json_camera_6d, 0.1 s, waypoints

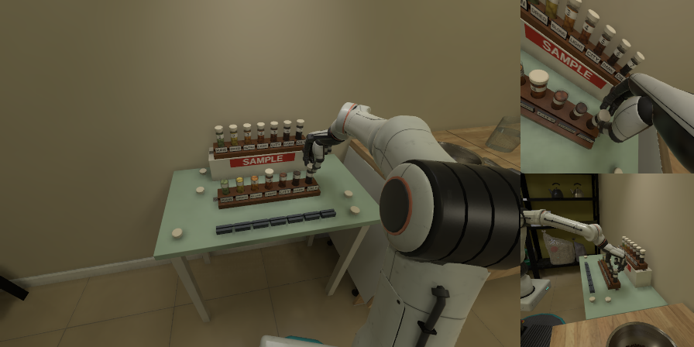R 214 -34 832, -1 77 64, -18 -63 76, 23, tips 21 43 176, 34 90 178, 8 86 175, -15 61 79, -31 59 72. Base. Head 7 38. Camera 614, 0 -78 -62
{"arm": {"position": [0.214, -0.034, 0.832], "rotation": [-0.983, 0.112, -0.147, -0.185, -0.628, 0.756], "gripper": 0.023, "thumb": [0.021, 0.043, 0.176], "index": [0.034, 0.090, 0.178], "middle": [0.008, 0.086, 0.175], "ring": [-0.015, 0.061, 0.079], "little": [-0.031, 0.059, 0.072]}, "base": [0.000, 0.000, 0.000], "head": [0.131, 0.669]}

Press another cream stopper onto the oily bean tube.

{"arm": {"position": [0.214, -0.020, 0.841], "rotation": [-0.983, 0.113, -0.143, -0.182, -0.618, 0.765], "gripper": 0.008, "thumb": [0.025, 0.073, 0.166], "index": [0.031, 0.074, 0.173], "middle": [0.008, 0.076, 0.172], "ring": [-0.015, 0.062, 0.079], "little": [-0.030, 0.059, 0.073]}, "base": [0.000, 0.000, 0.000], "head": [0.123, 0.673]}
